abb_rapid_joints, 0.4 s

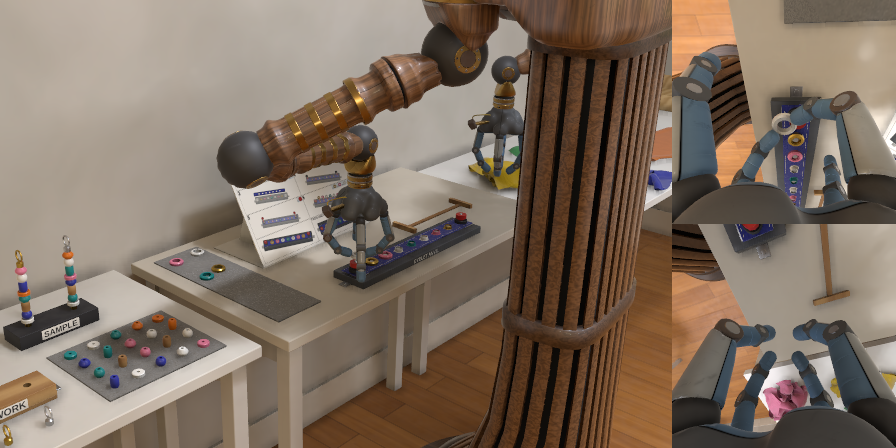R joints 107 90 -122 137 65 -69 103, 318 -497 146, 0 0 -100, 37 -93 0, 42, tips 0 -31 179, 31 1 179, 0 31 179, -31 0 179. L joints 54 68 -125 137 50 -84 -51, 365 139 79, -1 0 -100, 79 61 -1, 29, tips 0 25 163, 115 0 177, 0 -23 163, -120 0 176. Torso joints 480. Base. Camera -725 1727 942, 55 -75 -38, -81 -59 1
T_ROB_R: MoveAbsJ [106.9,90.2,-122.2,137.0,65.1,-68.6,103.2], vmax, fine, tool0;
T_ROB_R: g_MoveTo 41.6;
T_ROB_R: Set_thumb [0.0,-30.5,178.5];
T_ROB_R: Set_index [30.6,0.5,178.6];
T_ROB_R: Set_middle [0.1,30.7,178.6];
T_ROB_R: Set_ring [-30.5,0.1,179.0];
T_ROB_L: MoveAbsJ [53.9,68.2,-125.3,136.8,49.9,-84.4,-50.6], vmax, fine, tool0;
T_ROB_L: g_MoveTo 28.9;
T_ROB_L: Set_thumb [0.0,25.0,162.9];
T_ROB_L: Set_index [115.0,-0.3,177.0];
T_ROB_L: Set_middle [0.0,-23.4,162.8];
T_ROB_L: Set_ring [-119.6,0.1,176.0];
Set_torso [480.0];
Set_base [0.0,0.0,0.0];

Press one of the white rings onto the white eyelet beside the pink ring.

T_ROB_R: MoveAbsJ [106.9,90.2,-122.2,137.1,65.1,-68.6,103.1], vmax, fine, tool0;
T_ROB_R: g_MoveTo 41.2;
T_ROB_R: Set_thumb [0.0,-29.8,178.5];
T_ROB_R: Set_index [31.5,1.0,179.0];
T_ROB_R: Set_middle [0.2,30.8,178.6];
T_ROB_R: Set_ring [-30.1,0.2,178.9];
T_ROB_L: MoveAbsJ [39.9,59.8,-118.5,130.6,49.3,-90.4,-43.7], vmax, fine, tool0;
T_ROB_L: g_MoveTo 13.9;
T_ROB_L: Set_thumb [0.0,19.3,159.4];
T_ROB_L: Set_index [115.1,-0.3,176.9];
T_ROB_L: Set_middle [0.2,-14.4,157.4];
T_ROB_L: Set_ring [-119.5,0.1,176.1];
